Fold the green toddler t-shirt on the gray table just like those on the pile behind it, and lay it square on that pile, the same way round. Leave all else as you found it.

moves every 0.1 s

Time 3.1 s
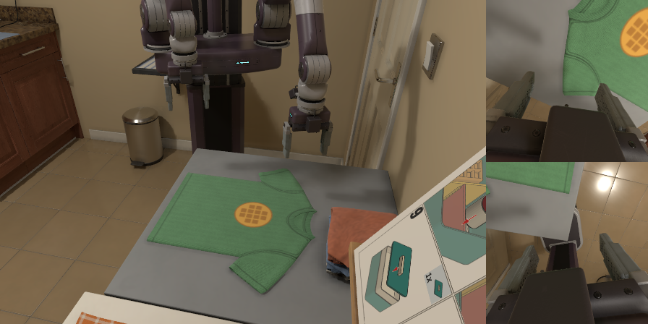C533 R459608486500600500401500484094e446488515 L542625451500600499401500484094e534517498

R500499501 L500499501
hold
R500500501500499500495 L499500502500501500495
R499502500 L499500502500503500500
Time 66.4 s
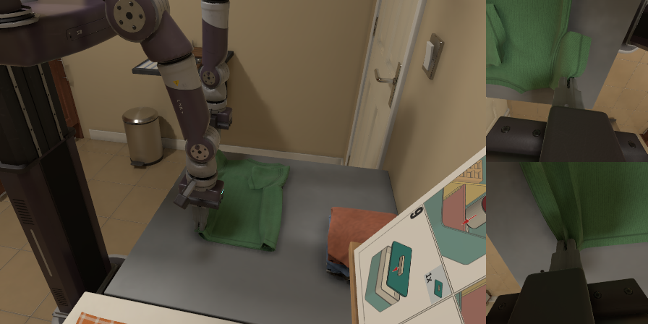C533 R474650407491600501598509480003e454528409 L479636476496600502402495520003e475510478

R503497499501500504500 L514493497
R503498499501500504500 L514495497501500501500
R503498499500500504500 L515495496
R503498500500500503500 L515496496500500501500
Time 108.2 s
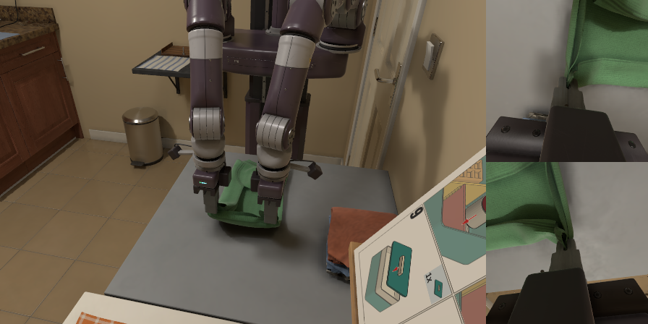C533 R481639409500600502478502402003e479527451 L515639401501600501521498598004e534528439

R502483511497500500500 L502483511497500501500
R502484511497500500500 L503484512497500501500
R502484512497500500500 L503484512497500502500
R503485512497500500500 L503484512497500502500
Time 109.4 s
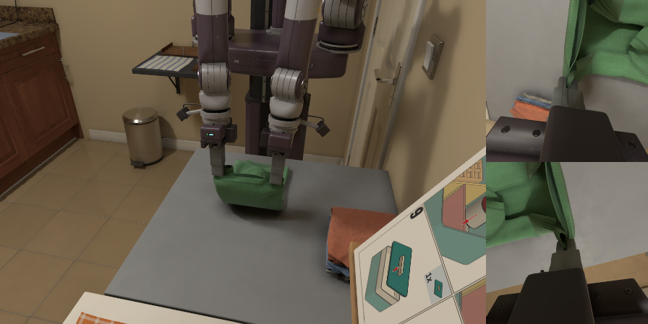C533 R484623425502599484478485404003e481503462 L519623417492599485521516597004e536503450

R503491516495500500500 L504491515496500502500
R503492514496500500500 L503492514496500502500
R503493512496500500500 L503493512496500502500
R502495511497500500500 L502494511497500501500
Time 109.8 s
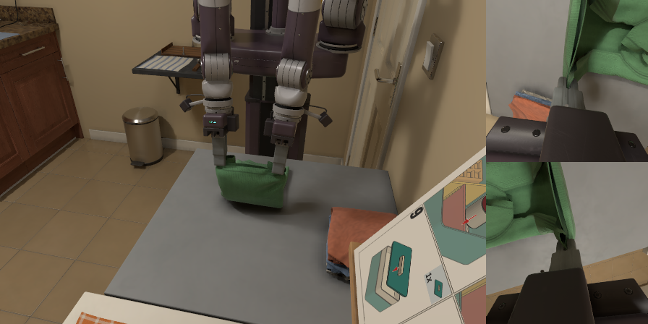C533 R485620430502598478478479405003e482499466 L520621422489598481520521596004e537499453

R502496508497500500500 L501496508498501501500
R502497505 L501497505
R501498503 L501498503
hold
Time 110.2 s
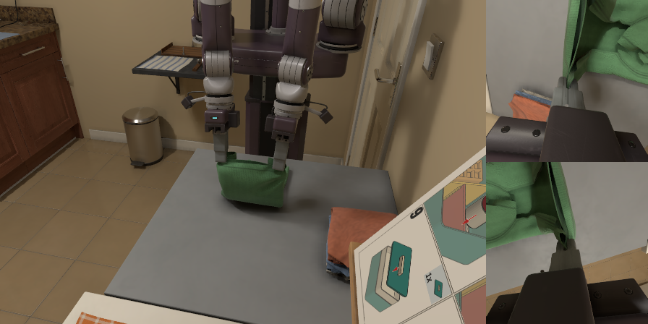C533 R486619432502597476478477405003e482497467 L520619424488597479521523595004e537497455

L500500501
hold
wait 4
B496500500
B485500500
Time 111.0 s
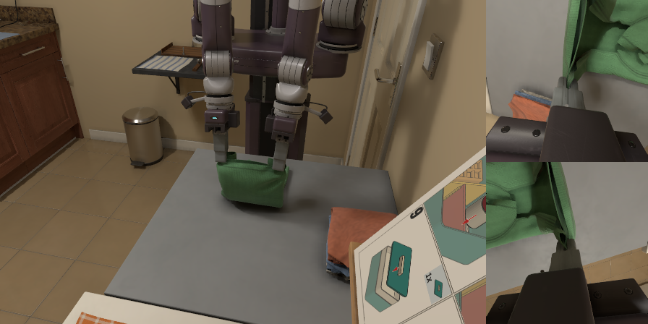C533 R486620432502597476478477405003e483497468 L520620424488597479521523595004e537497455

B469500500
B455501500
B447501500
B446501500
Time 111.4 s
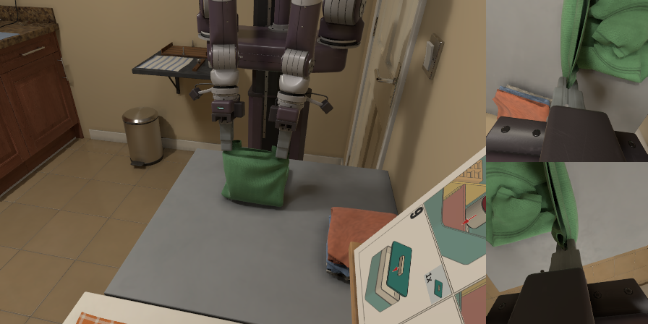C533 R490619450502597476478477405003e487497485 L524619441488597479521523595004e541497472

L500500499499499500500 B451500500
R499502495 B462500500
L498501496500500500500 B478500500
L499501497
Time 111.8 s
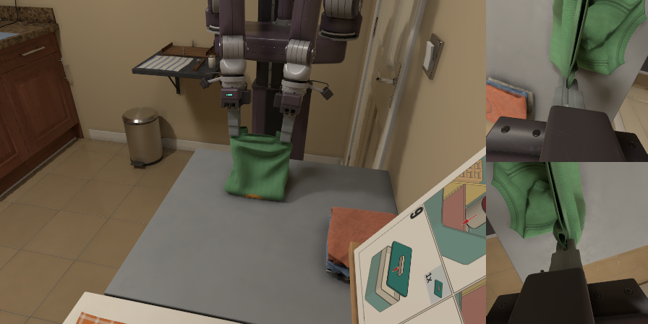C533 R493619466502597475478476405003e490497500 L528619458488597478520524595004e545497487

hold
hold
hold
hold
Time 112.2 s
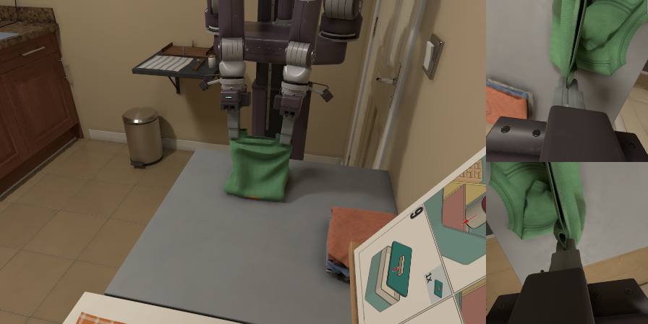C533 R493620464502597476478477405003e490497500 L527620456488597479520523595004e545497488

R501498504499500500500
L500499501
hold
hold
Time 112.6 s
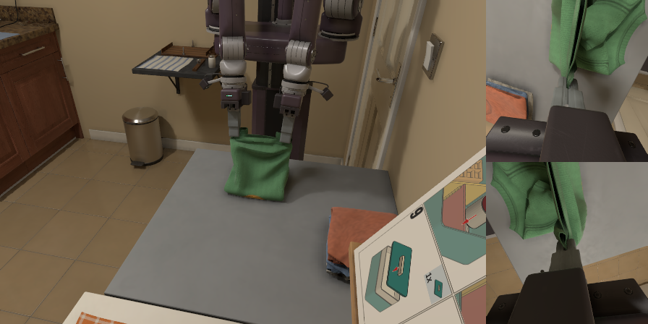C533 R493620465502597476478477405003e490497500 L528619457488597479520524595004e545497488

hold
hold
R501500503499500500500 L501500503
R501501504498500500500 L501501504499500501500
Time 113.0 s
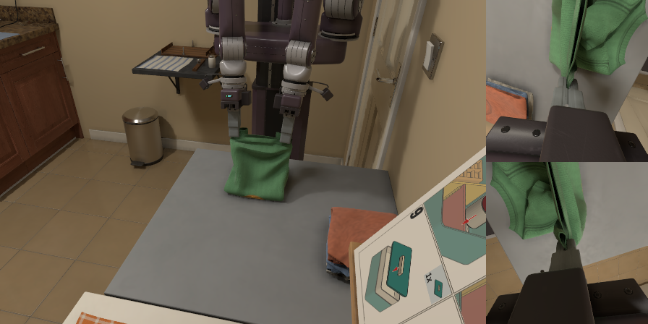C533 R493620465502597476478477405003e490497500 L528620457488597479520523595004e545497488

R501503505497500499500 L501503505497500502500
R501504507496500499500 L502504507496500502500
R501506510495500499500 L503506510496500503500
R501507511494500499500 L503507511495500503500
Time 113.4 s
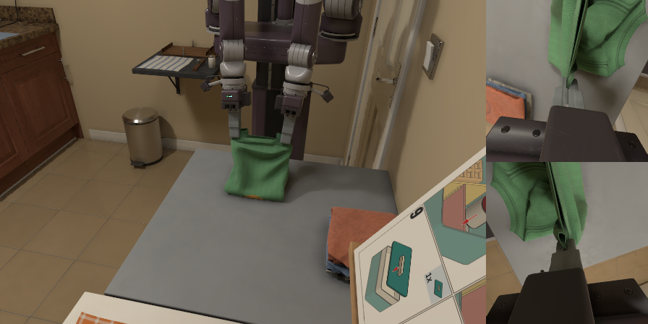C533 R494622468503595470478472407003e490499500 L528622459485595474519528594004e544499488

R502508512494500499500 L503508512495500504500
R502509512493500499500 L503509511494500504500
R502510512493500499500 L503509511494500504500
R502509511493500499500 L503509511494500503500
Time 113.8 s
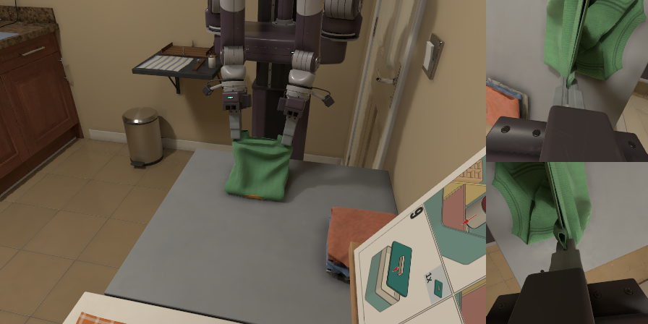C533 R494626473505592462477464410003e491504500 L529626464480592467518537591004e543504487

R502509510494500499500 L503509510495500503500
R502509510494500499500 L502509510495500503500
R501509509494500499500 L502510509495500504500
R501510508494499499500 L502510508495500504500
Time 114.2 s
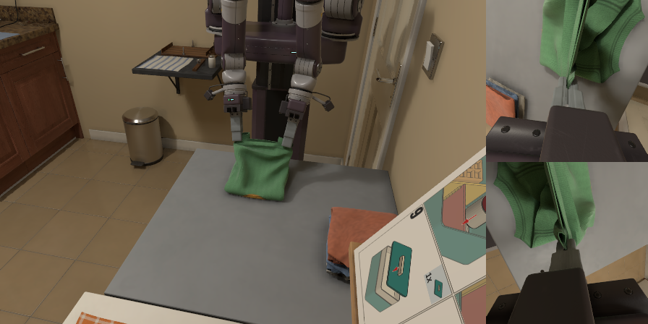C533 R495630476506589454477456413003e493510498 L530630468476589460516544588004e541510486

R502511507494499498500 L502510507495500503500
R502511508494500498500 L502511507495501503500
R501512508494500499500 L501512507495501504500
R501513508494500499500 L502512508495500504500
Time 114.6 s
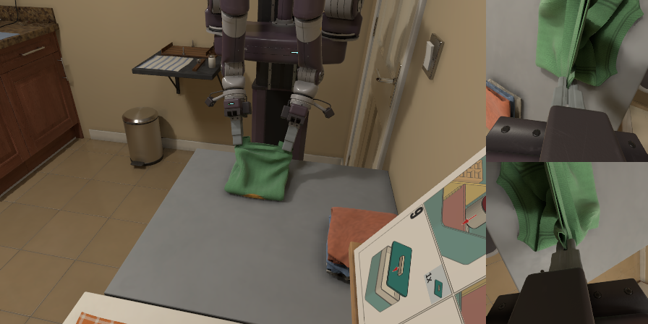C533 R496636479508584447476450417003e493519497 L531635470471584455514551585004e540519485

R502513507494500498500 L502513508495500504500
R502512507494500498500 L502513507495500503500
R501512507495500499500 L501512507496500503500
R501512507495500499500 L501512507496500503500
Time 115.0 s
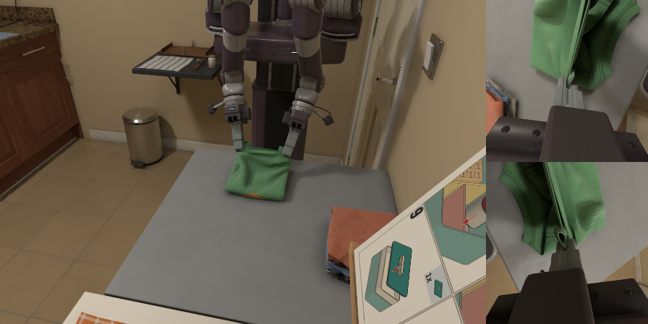C533 R496641482510580440475444421003e494530496 L532641473467580449511556582004e539530485

R501511506495500499500 L501511506496500503500
R501510506496500499500 L501510505496500503500
R501508505496500499500 L502508504497500502500
R501507504 L502506504497500502500
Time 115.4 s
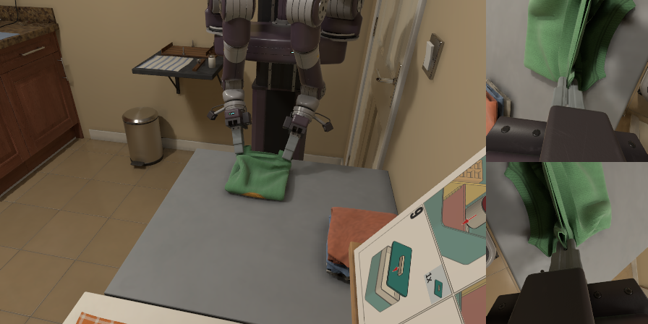C533 R497646484511576436474440425003e495538496 L532646475464576446509561579004e538539485

R500505503498500500500 L501504503
R500502502498500500500 L500503503499500501500
L500501501
R500500501
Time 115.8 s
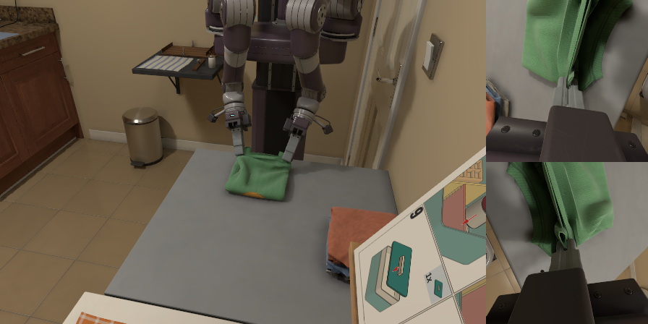C533 R497648484511574434474438426003e495541497 L532648476463574444508562578004e538542486

hold
hold
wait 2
R500500502 L500500502
R499500503 L501501502
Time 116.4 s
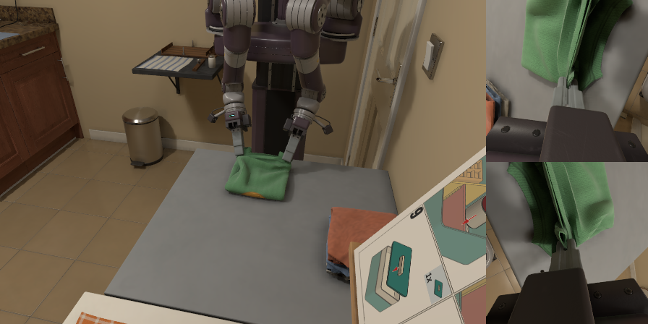C533 R497648485511574434474438426003e495542497 L532648476463574444508562578004e538542486

R499501504 L501501502
R499501504501500500500 L501501502
R499501504 L501501502
R499501504501500501500 L501501502
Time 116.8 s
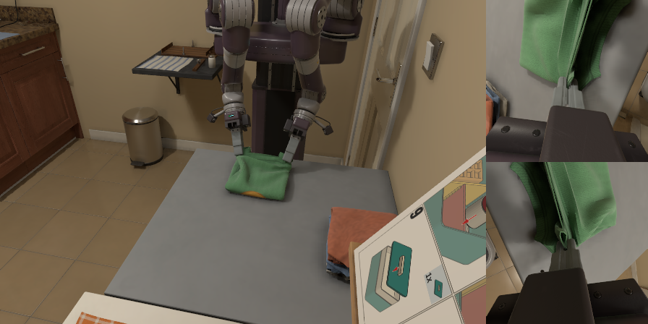C533 R496649486511575435474439425003e494542497 L533649477463574444508562578004e538543486

R499501503501500501510 L501500502500500500510
R499499502500500500506 L501499502500500500505
R500498502500500500500
R500498502501500500505 L500498502500500500507
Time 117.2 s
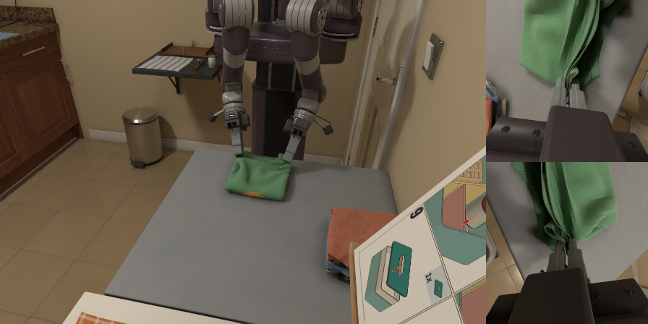C533 R496649487511576436475440424008e494542497 L533649477463575445509562578008e539543486

R501497501501500500514 L500497502500500500514
R500497501 L500497502
R500497501501500501500 L501497502501500499500
R501497503 L501497503502500499500
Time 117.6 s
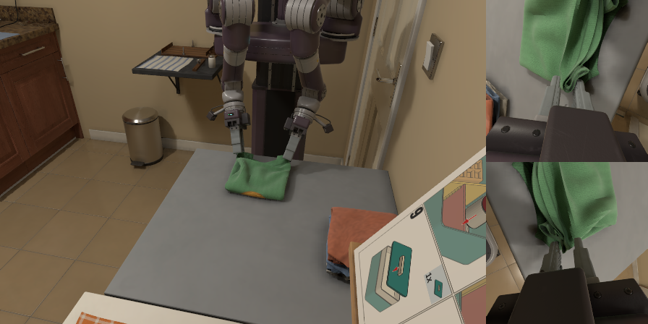C533 R496648487511577437475440424022e495541497 L533648477463575445509562578022e538542486

R501497505502500500500 L502497505502500499500
R501497508504500500500 L503497508503500498500
R501497511505500500503 L504497511504500497503
R501497512505500501500 L504497512505500497500
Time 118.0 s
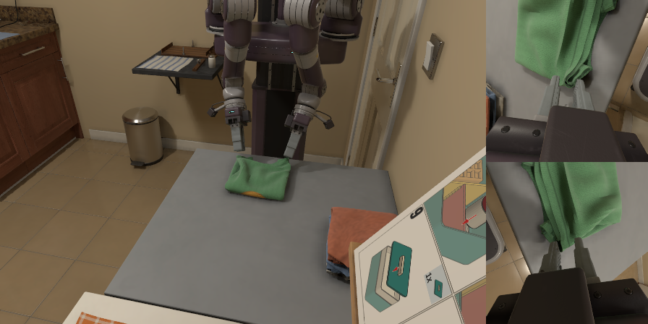C533 R496647490511580441475445420025e496538497 L534647481466579449511557582025e537539487

R501497513506500501500 L504496513505500497500
R502497512507500501500 L504496512506501497500
R501496511507500501500 L504497511506501497500
R500496509507500501500 L504497507506500496500
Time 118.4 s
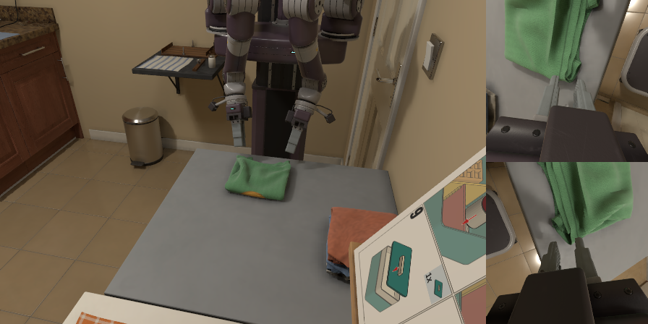C533 R497645495509586449476453415025e498534497 L536646486469585457514549586025e536535487

R499495506507500500503 L503495505506500496504
R497494504507500501500 L502493503507500496500
R495491501508500502503 L502491501507500495500
R492488501509500503500 L503488499507500494500
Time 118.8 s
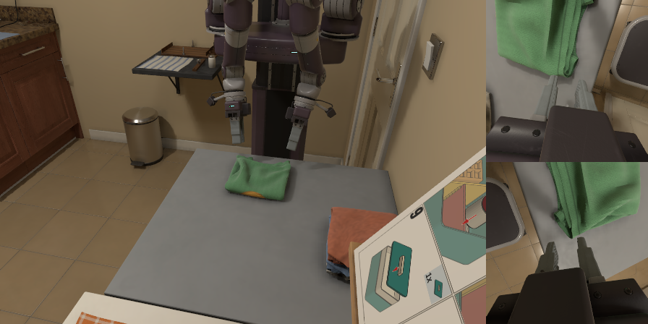C533 R495642496508591459477462411031e496526497 L537642486475590465517539590029e537527487

R490485500509500503503 L504485498508500494505
R488483500509500503500 L504484498508500494500
R487483500509500503503 L503483498508500494503
R488484500509500503500 L503484498507500494500
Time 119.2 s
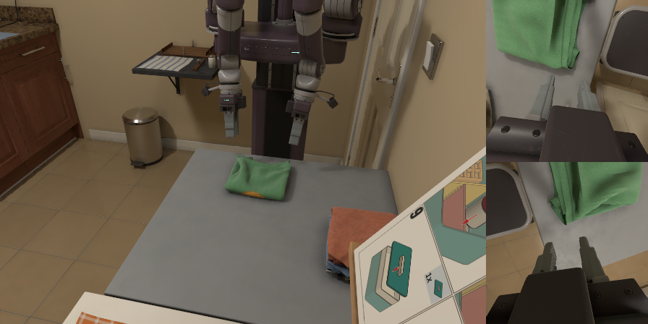C533 R490636496504596472478473406037e490514497 L538636485484596476520527594037e539514487

R490486500508500503500 L503485498507500495503
R492489500505500502500 L502489499505500496500
R495493501503501501500 L502493500503500497500
R498496500 L501496500
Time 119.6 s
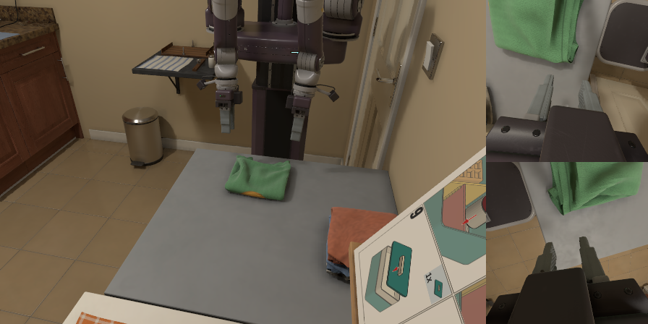C533 R487632496502598479478479405037e487507499 L539632484489598482521520596040e541507488

R499498501501500501503 L500498500
hold
hold
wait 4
L500500500
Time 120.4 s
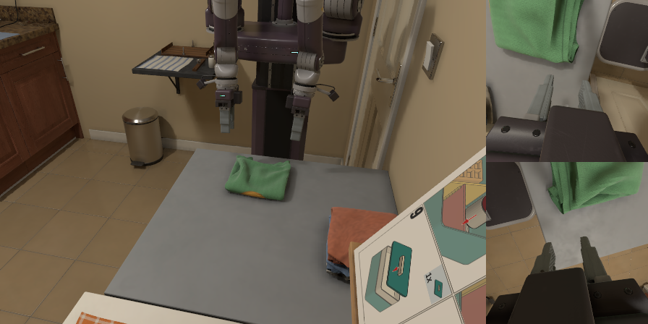C533 R487632496501598479478480404040e487506499 L539632484489598482521520596040e541506488

hold
hold
hold
B504502500
B516506500
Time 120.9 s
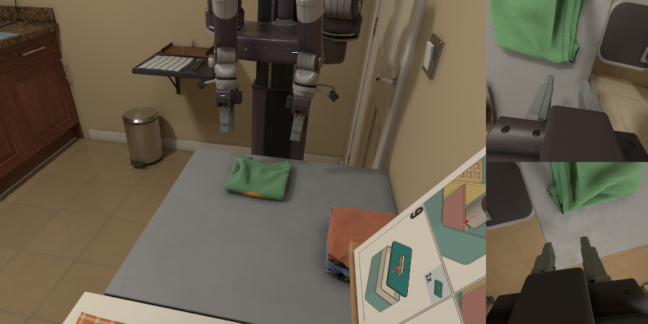C533 R487632496501598479478480405040e487506498 L539632484489598482521520596040e541507487

B530512499
B540516499
B541517499
B533513500
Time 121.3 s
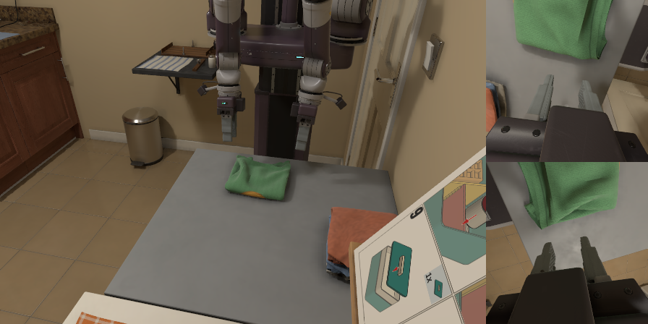C533 R489632479501598479478480405040e490507483 L542632467489598482521520596040e544507471

B518507500
hold
hold
hold
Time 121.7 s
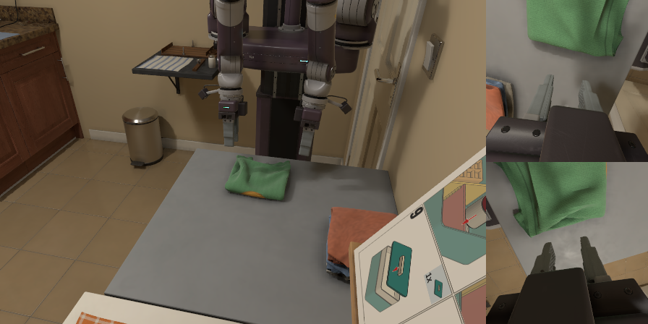C533 R490631476501598479478480405040e491506478 L543631464489598482521520596040e544506467

hold
hold
hold
hold
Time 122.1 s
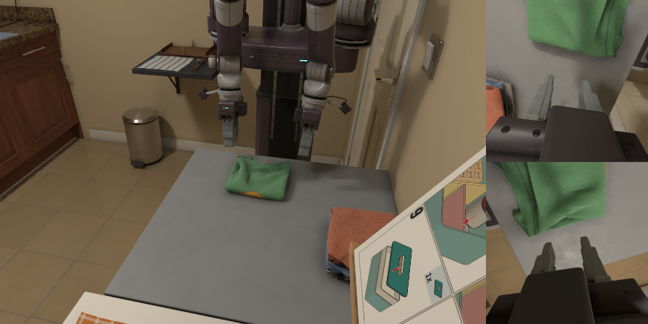C533 R490632474501598479478480404040e490507478 L543632462489598482521520596040e545507467

hold
hold
hold
R502501499501500500500 L500500498501499500500
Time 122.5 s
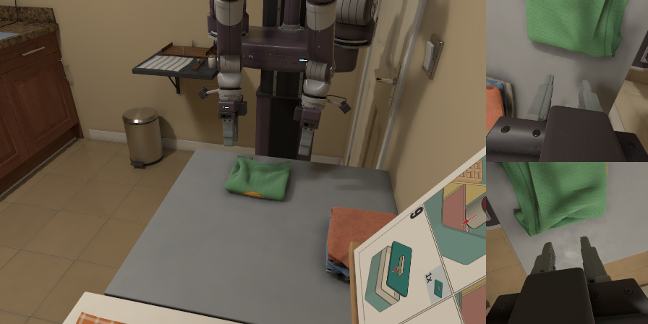C533 R490632475501598479478480405040e490506478 L542632463489598482521520596040e544507467

R504503498502500500497 L499499495502499499500
R506505498503500500500 L499499492504498498500
R509506497504500500500 L498499490505498497500
R511509496506500500500 L497499486505497497500
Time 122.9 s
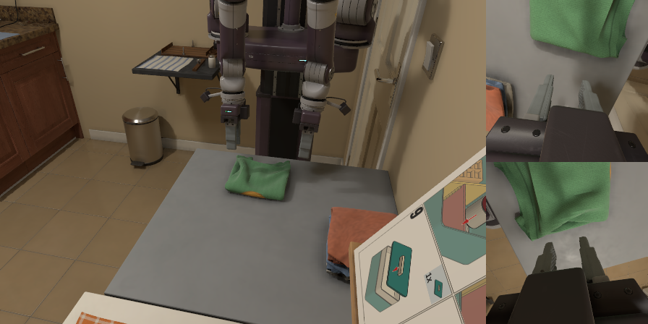C533 R493634474501599484478484404037e493508477 L542632460492599487519514597040e545505466

R512511495507500500500 L497499485506496496500
R512512494507500501500 L496499484507496496500
R512512495506500501500 L496498483506495496500
R511512495505499500500 L497499484506495497500
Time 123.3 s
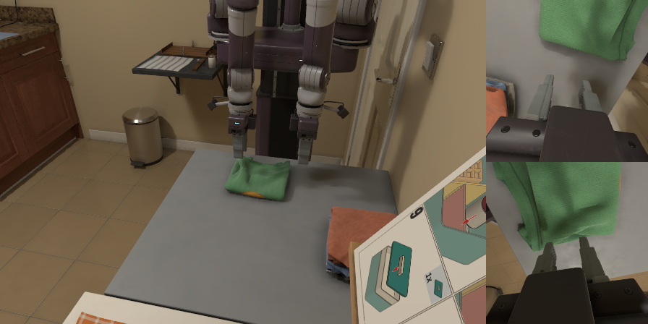C533 R498639471500600494478494403037e498512474 L540631452498600496513504599040e546505463

R509512496505499500497 L497499486505495497500
R507511497504500500500 L497499489504495497500
R505510499 L498499491503494498500
R502508500501500499500 L498499494502494499500
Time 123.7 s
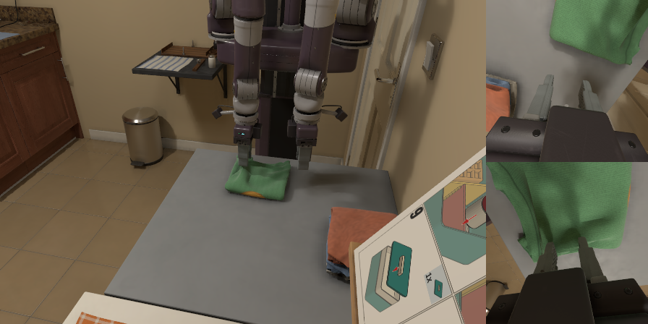C533 R501645470500600500478500402034e501517472 L539631447501600503505497600040e546506461

R500508501 L499499497501493499500
R499508501500500500500 L499499498501492499500
R498508501 L499499497501491499500
R498507501 L498500497500491499500
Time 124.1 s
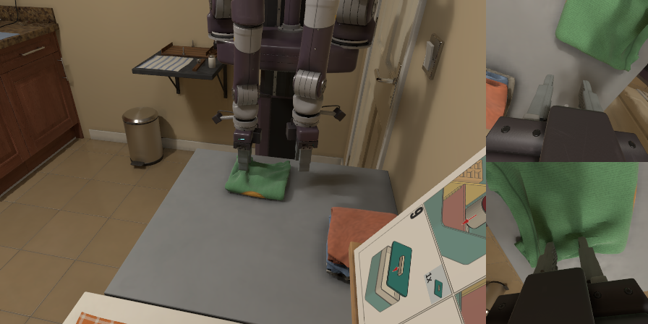C533 R501648470500600500479500402034e500521471 L538631445502600505494495600040e546507460

R498506501 L498500498500490499500
R498505501 L498500499500489499500
R498504502 L499499499500488499500
R498503502 L499499499500487499500
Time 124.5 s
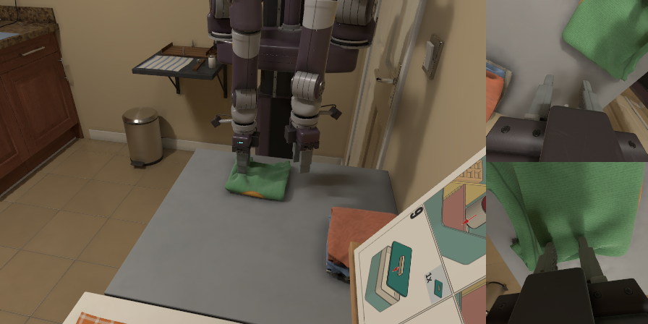C533 R500651470500600500479500402034e500524470 L538631444503600506478495597040e546508460

R497502501 L498499498500486499500
R496501501 L498500499500486499500
R496501502 L497500499500486499500
R496501502 L497499499500485499500
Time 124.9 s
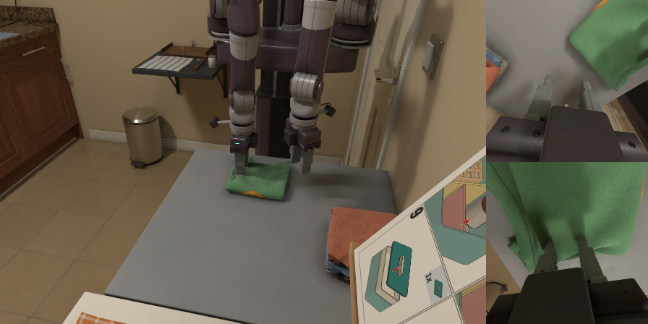C533 R498652470500600500478500402034e498525470 L537631443503600507460495592040e546508460

R495501502 L498499499500485498500
R495501502 L498500500500484498500
R495501502 L497500500499484498500
R494500502 L497500499499484499500
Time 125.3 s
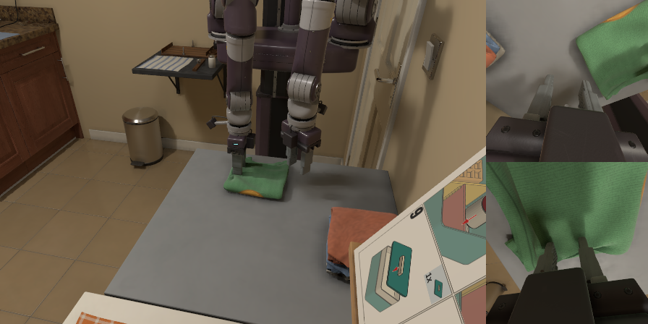C533 R496653471500600500478500402034e496525470 L536631443504600507438497578040e545509460

R494500503 L497500499500484499500
R494500503 L497500500500483498500
R494500502 L497499501499483498500
R494497502 L497499500499484499500
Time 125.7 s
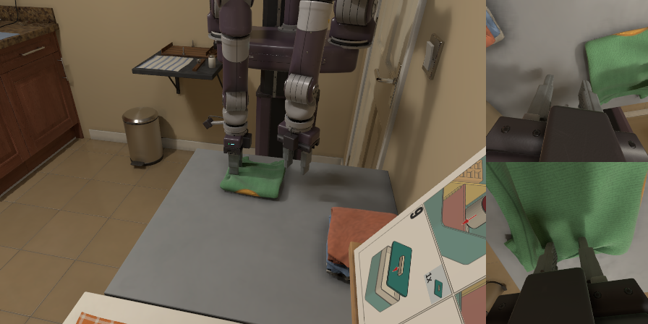C533 R493653471500600500478500402034e494526469 L534632442505600508420499560040e544510460

R495495503 L497500500499484499500
R495492504 L498500500499483498500
R494488505 L497500501500483498500
R493486506 L497500501500484499500
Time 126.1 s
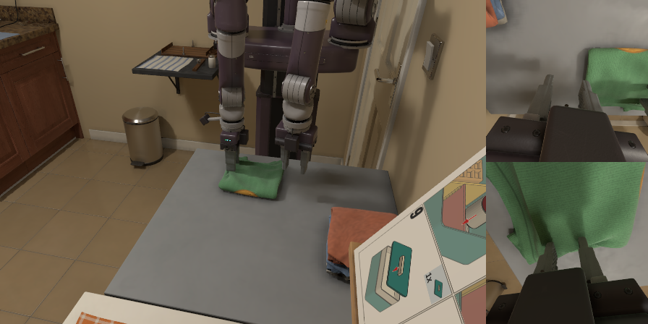C533 R491650473500600500479500402034e491522470 L533632442505600508408501539040e543510460

R494484506 L497500501499485499500
R494484505 L497500501499485498500
R493484506 L497500501499485498500
R492486507 L497499501499486499500
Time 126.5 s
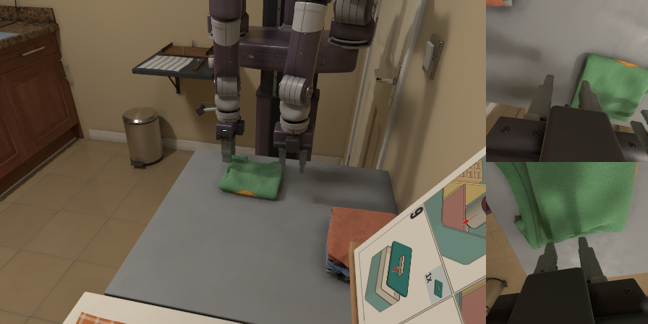C533 R488644474500600500479500402034e488516472 L532632442506599509402504520040e542511460

R492487507 L497499501500486499500
R492489506 L496500501500486498500
R491490507 L495501501499486498500
R489491508 L494501502499486499500
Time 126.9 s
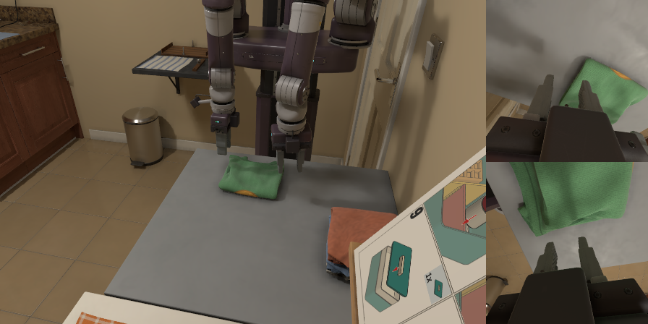C533 R485639477500600500478500402034e484511474 L530632442506599510400506499040e541512460

R487491509 L494502502499485499500
R486491510 L493503502499485498500
R485491511 L492503503499484498500
R484491511 L491503503500484499500
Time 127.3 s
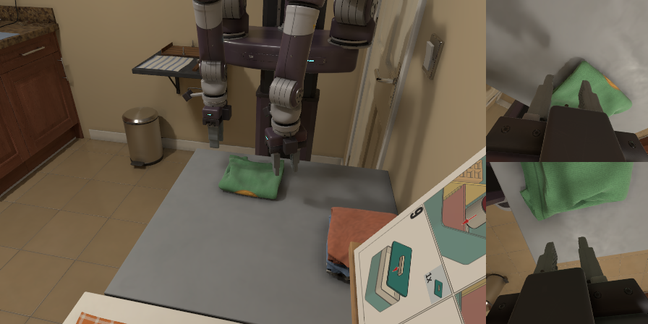C533 R478634481500600500479500402034e477507477 L526634443506599510404509473040e539513461

R484491511 L490503503500484499500
R484491511 L490504503499484498500
R484491510 L489504503499483498500
R484491511 L489504503499483499500
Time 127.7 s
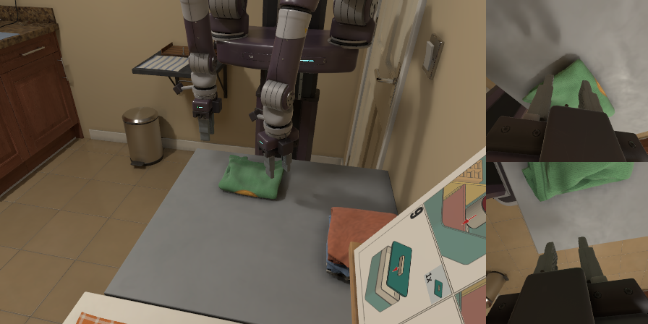C533 R470631486500600500479500402034e469504481 L522636444506599511414511451040e536516462

R484492511 L489505503500484499500
R484493510 L489505503500485499500
R485493509 L489505503499485499500
R486493509 L489504503499485499500
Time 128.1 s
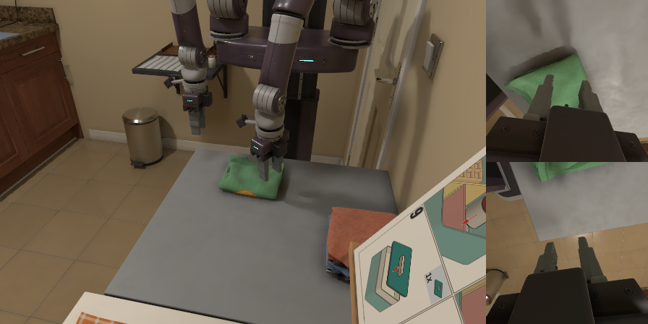C533 R463628490500600500479500402034e462501486 L517638445506599512428512432040e533519462

R487494510 L490504503500485499500
R488495509 L491504503500486499500
R490495507 L491504502500488500500
R492495506 L491504503500489500500
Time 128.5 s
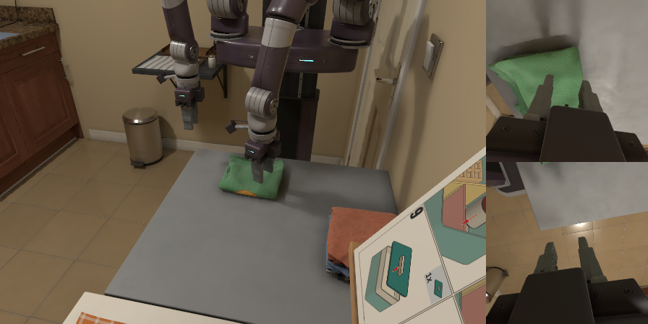C533 R458626493500600500479500402034e456499490 L512640446505599513444514419040e530522463

R494496505 L492504503499489500500
R496497504 L493503502499490500500
R498498503 L494502502500492500500
L495502502500494500500
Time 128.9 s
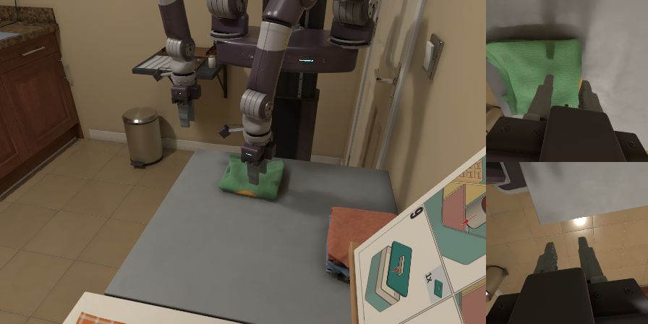C533 R455625495500600500479500402034e454498493 L508642447504599513456514411040e529524464

L496502501500495500500
L498501501500496500500
L499500501500497500500
hold
